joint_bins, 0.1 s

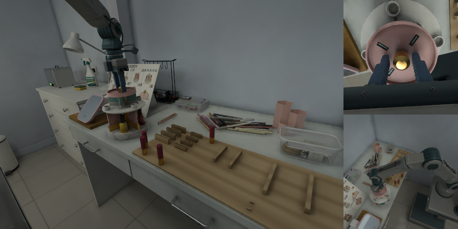R joints -29 39 -7 86 5 54 -148, 588 236 200, 1 0 -100, -21 -98 0, 38. Torso joints 512. Base. Camera 177 -368 349, 72 59 -37, 61 -79 -7

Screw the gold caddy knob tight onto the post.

128 128 128 128 128 128 128 0 128 128 128 128
